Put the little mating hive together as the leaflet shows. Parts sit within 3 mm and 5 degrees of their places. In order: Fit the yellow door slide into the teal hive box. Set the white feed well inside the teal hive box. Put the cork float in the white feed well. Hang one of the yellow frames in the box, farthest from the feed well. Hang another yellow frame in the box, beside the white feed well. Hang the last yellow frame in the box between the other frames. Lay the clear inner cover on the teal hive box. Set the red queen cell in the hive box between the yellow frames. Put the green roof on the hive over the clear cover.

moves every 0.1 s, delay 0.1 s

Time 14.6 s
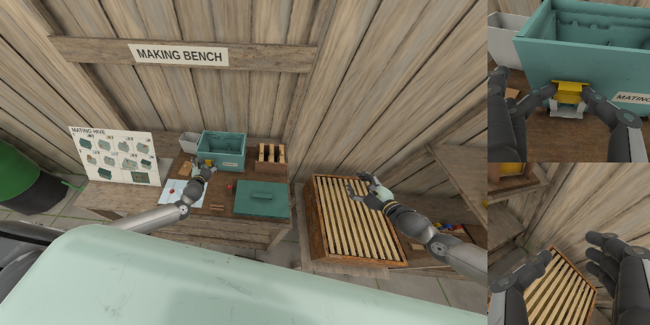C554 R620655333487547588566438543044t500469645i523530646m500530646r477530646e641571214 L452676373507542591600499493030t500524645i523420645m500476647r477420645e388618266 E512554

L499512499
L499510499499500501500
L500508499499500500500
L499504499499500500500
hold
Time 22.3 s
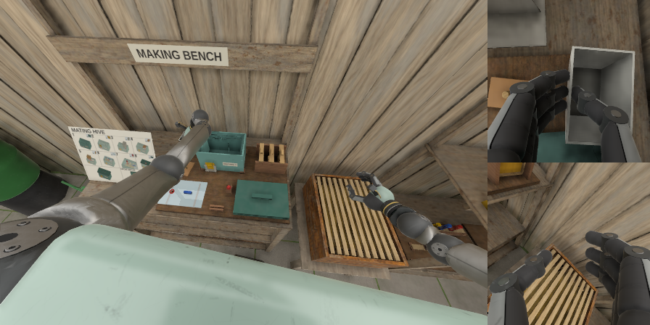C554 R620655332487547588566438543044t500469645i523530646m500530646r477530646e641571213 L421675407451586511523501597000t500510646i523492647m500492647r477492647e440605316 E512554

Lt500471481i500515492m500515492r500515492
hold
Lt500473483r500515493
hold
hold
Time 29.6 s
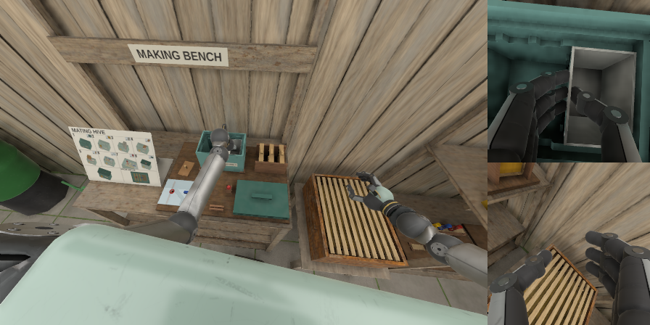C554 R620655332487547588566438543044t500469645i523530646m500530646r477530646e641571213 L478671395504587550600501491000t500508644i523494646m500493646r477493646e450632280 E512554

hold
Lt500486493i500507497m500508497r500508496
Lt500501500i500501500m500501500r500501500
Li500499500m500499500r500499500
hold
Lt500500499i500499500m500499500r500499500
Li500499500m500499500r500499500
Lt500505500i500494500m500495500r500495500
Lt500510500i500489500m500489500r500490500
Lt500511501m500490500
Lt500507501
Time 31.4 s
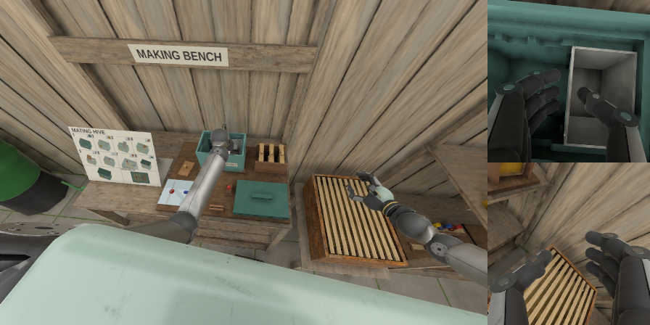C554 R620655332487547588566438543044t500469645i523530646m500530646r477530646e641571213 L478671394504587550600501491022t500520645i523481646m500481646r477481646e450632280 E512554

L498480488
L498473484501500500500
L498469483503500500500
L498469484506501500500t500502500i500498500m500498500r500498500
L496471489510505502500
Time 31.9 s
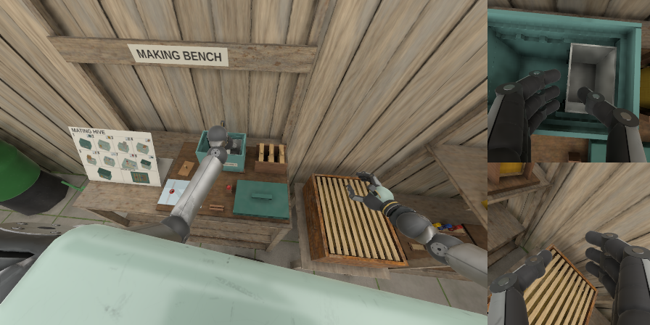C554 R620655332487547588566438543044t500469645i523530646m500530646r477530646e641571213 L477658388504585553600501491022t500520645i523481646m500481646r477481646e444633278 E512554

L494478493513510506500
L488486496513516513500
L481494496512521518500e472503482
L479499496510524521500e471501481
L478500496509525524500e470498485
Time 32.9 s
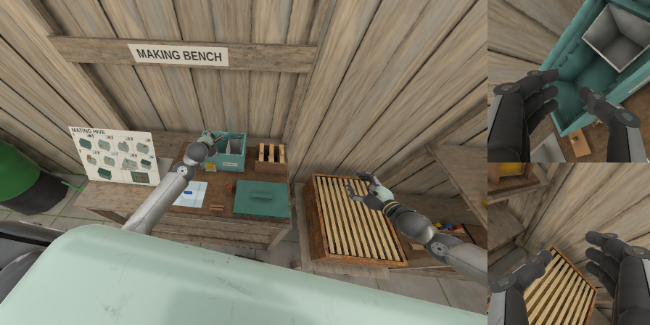C554 R620655333487547588566438543044t500469645i523530646m500530646r477530646e641571213 L460650384504564577544568441026t500522645i523479646m500479646r477479646e410631265 E512554

L478500496505523528500e458475504
L478500496504523529500e460473506
L478500496503523530500e463470508
L478500496502522530500
L477499497501523530500
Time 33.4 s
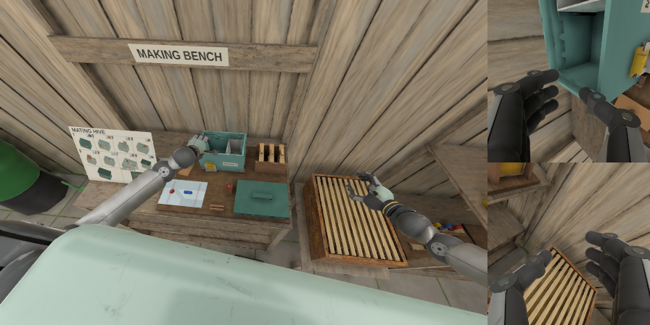C554 R620655333487547588566438543044t500469645i523530646m500530646r477530646e641571213 L449650382505560580474578443026t500522645i523479646m500479646r477479646e387617268 E512554

L478499497500523529500
L477499496499523530500
L478500496498523530500
L478499497497523529500
L478499497496523528500
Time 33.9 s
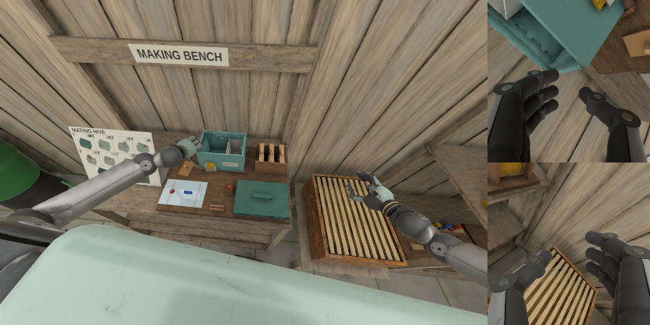C554 R620655333487547588566438543044t500469645i523530646m500530646r477530646e641571213 L437650381504563577417546467026t500522645i523479646m500479646r477479646e373599272 E512554

L478499496495524527500
L478499497494524526500
L480500497493524525500
L481500497493525524500
L483501497492525523500
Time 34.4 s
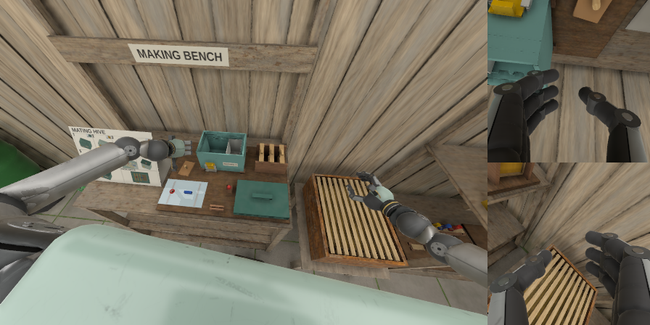C554 R620655332487547588566438543044t500469645i523530646m500530646r477530646e641571213 L426650380504573569400497509026t500522645i523479646m500479646r477479646e367585276 E512554

L485504498491525522500
L488506499491525520500
L491509499491525519500
L493510499490526518500
L495512499489526517500
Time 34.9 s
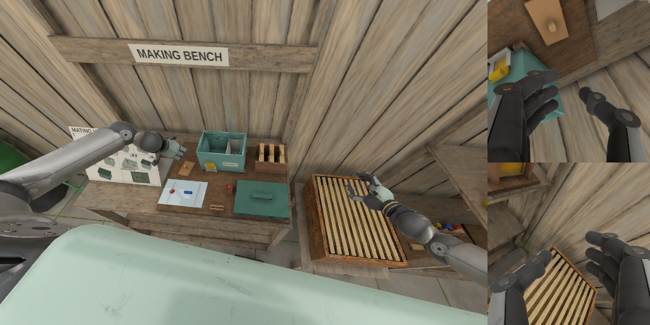C554 R620655332487547588566438543044t500469645i523530646m500530646r477530646e641571213 L419654379503584554424466556026t500522645i523479646m500479646r477479646e367582282 E512554

L497513500489526515500
L498514500489527513500
L499515500489528513500
L500516500489528511500
L500516500488527510500
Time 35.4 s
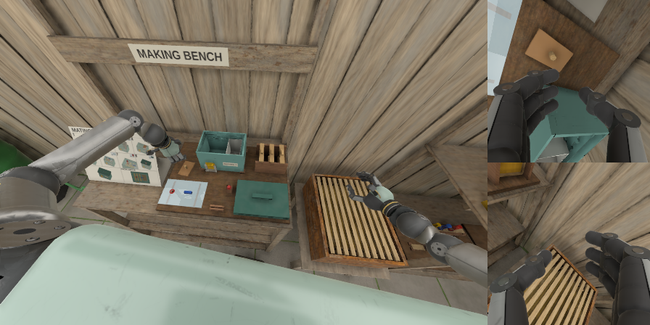C554 R620655332487547588566438543044t500469645i523530646m500530646r477530646e641571213 L418662379502594535473467590026t500522645i523479646m500479646r477479646e374585292 E512554

L500517500487527508500
L500517500487525506500e523498528
L500519500487521504500e525494530
L500519501487517503500e528492531
L500519500489510502500e528494527
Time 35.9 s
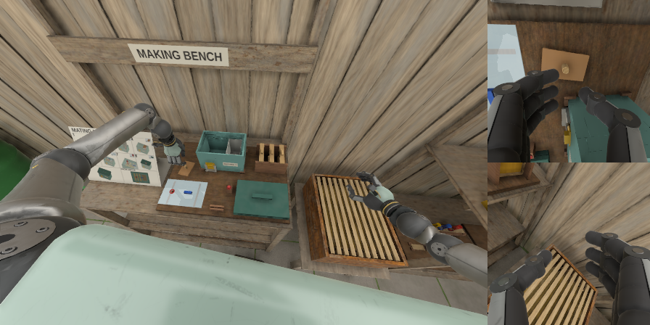C554 R620655332487547588566438543044t500469645i523530646m500530646r477530646e641571213 L418673379501599510520490597026t500522645i523479646m500479646r477479646e386586305 E512554

L499517500492504501500e524497520
L499514499e516500512
L499509499499500500500
L499504498
hold
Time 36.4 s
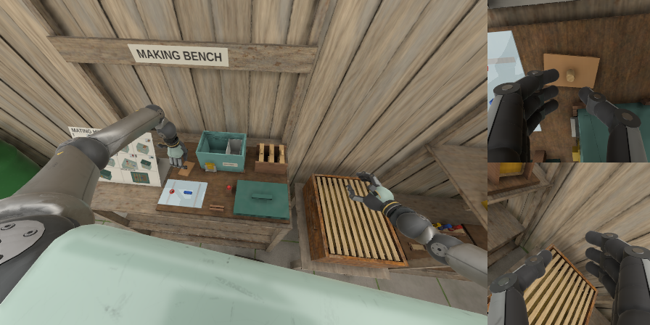C554 R620655332487547588566438543044t500469645i523530646m500530646r477530646e641571213 L418680379500600500526500596026t500522645i523479646m500479646r477479646e395584313 E512554

hold
hold
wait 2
L501500499
hold
hold
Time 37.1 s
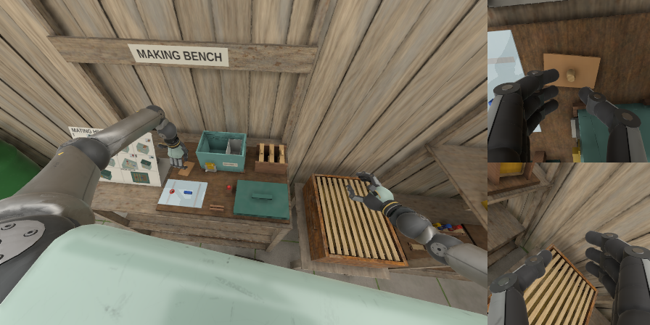C554 R620655332487547588566438543044t500469645i523530646m500530646r477530646e641571213 L419681379500600500526500596026t500522645i523479646m500479646r477479646e396585313 E512554

hold
L498506500
L497512501501500500500
L497515501
L498515500
L500513500
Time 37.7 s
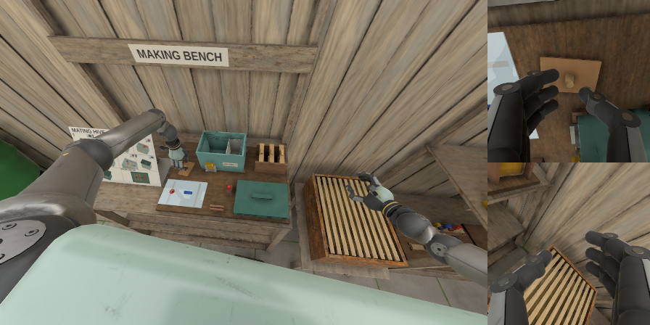C554 R620655332487547588566438543044t500469645i523530646m500530646r477530646e641571213 L418685380500600501526499596026t500522645i523479646m500479646r477479646e397586314 E512554

L500510499
L499505499
hold
hold
Lt500498500i500501500m500501500r500501500
Lt500495500i500504500m500504500r500505500
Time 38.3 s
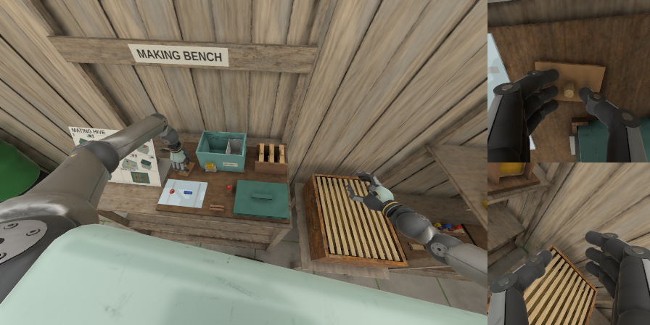C554 R620655332487547588566438543044t500469645i523530646m500530646r477530646e641571213 L418690380500600501526499596026t500522645i523479646m500479646r477479646e400588314 E512554

hold
Lt500495500i500504500m500504500r500505500
Lt500495500i500504500m500504500r500505500
Lt500495500i500504500m500504500r500505500
Lt500495500i500504500m500504500r500505500
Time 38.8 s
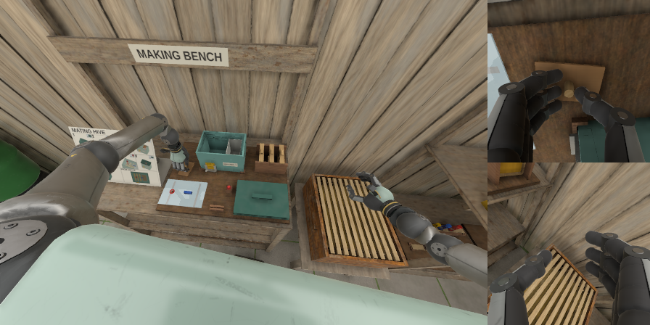C554 R620655332487547588566438543044t500469645i523530646m500530646r477530646e641571213 L418690380500600501526499596014t500516645i523484646m500484646r477486647e400588314 E512554

Lt500495500i500504500m500504500r500505500
Lt500501500i500504500m500499500r500505500
Lt500501500i500504500r500505500
Li500504500r500505500
Li500504500
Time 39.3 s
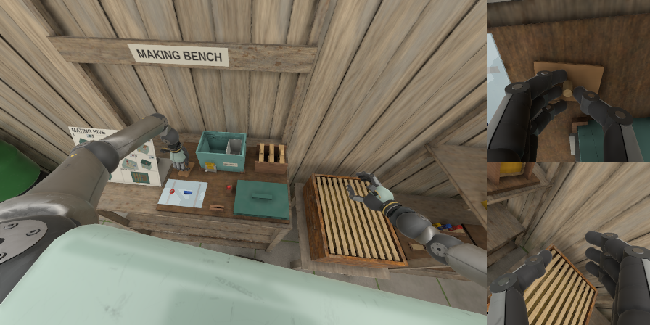C554 R620655332487547588566438543044t500469645i523530646m500530646r477530646e641571213 L418690380500600501526499596013t500515645i523490646m500484647r477493647e400588314 E512554

Li500504500
Li500504500
Lt500496499i500500499m500501500r500501500
Lt500494498i500500499m500503499r500502499
hold
hold
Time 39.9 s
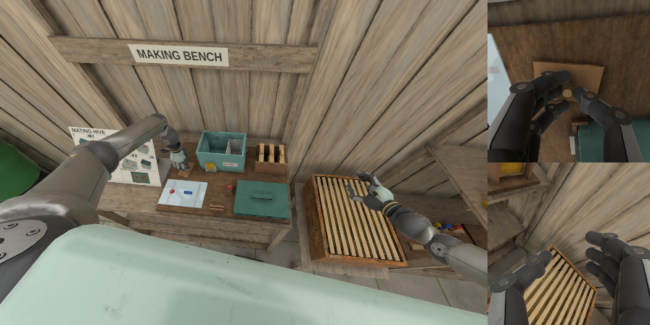C554 R620655332487547588566438543044t500469645i523530646m500530646r477530646e641571213 L418690380500600501526499596012t500513645i523494646m500484647r477496647e400588314 E512554

L500493499t500497499
L501485499501500500500
L503476499503500500500
L506468500504500500500m500504499
L509459500505499499500
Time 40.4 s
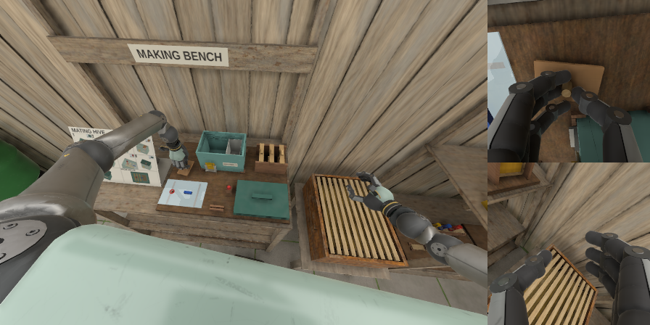C554 R620655332487547588566438543044t500469645i523530646m500530646r477530646e641571213 L418685380500600503526497596011t500512645i523494645m500484647r477497646e396586313 E512554

L512452501506499499500
L513448501506499499500r500501500e483473498
L514447502506498499500e486465502
L514446502505497499500e490465503
L514447501504498499500e494466504
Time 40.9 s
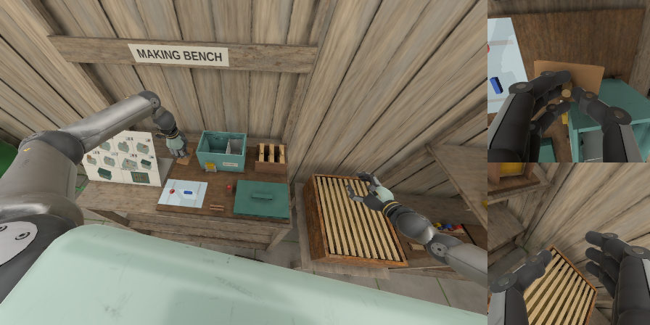C554 R620655332487547588566438543044t500469645i523530646m500530646r477530646e641571213 L425659382501599514524486596011t500512645i523494645m500484647r477498646e386574310 E512554

L514446501504498499500e498462507
L516446502503498499500e503462509
L521452503501498499500e510465512
Re500500501 L529459506501497499500e518466516
L539470509500497499500e528468521
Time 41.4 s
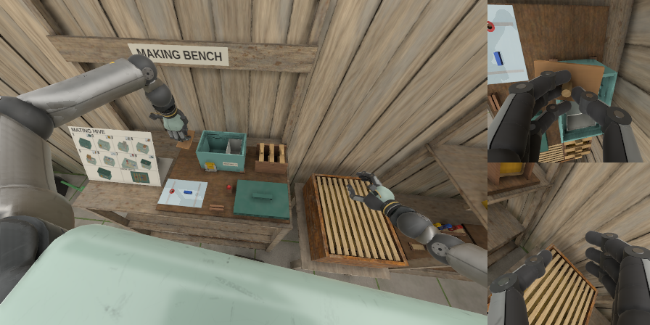C554 R620655332487547588566438543044t500469645i523530646m500530646r477530646e641571213 L434630383502598521520479596011t500512645i523494645m500484647r477498646e385554313 E512554

L545482510498498499500e538471525
L551494511496498500500e548474527
L552505511496498500500e555477526
L549516511495498500500e558486523
L543525510495498500500e557499520
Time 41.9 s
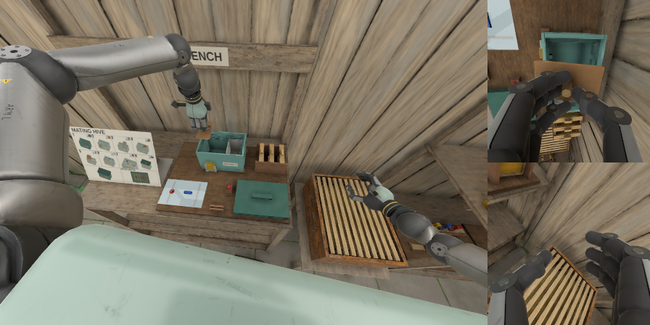C554 R620655332487547588566438543044t500469645i523530646m500530646r477530646e641571213 L459623389502599517515483597011t500512645i523494645m500484647r477498646e406538326 E512554

L537535508494498500500e555515517
L531541507493498500500
L527543506493498500500
L523540505494498500500
L519532504496499500500
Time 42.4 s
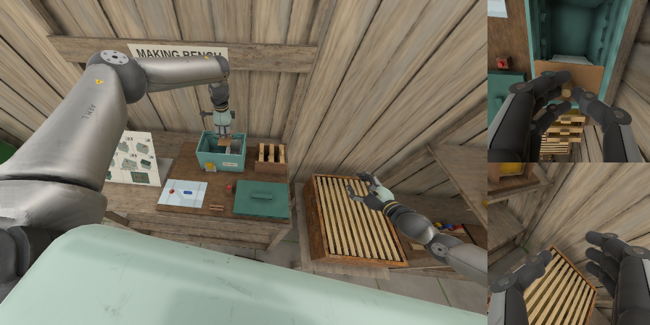C554 R620655332487547588566438543044t500469645i523530646m500530646r477530646e641571213 L479642394500600504511496599011t500512645i523494645m500484647r477498646e436546334 E512554

L514524502498500500500
L508515501
L503509500
L500503499
hold
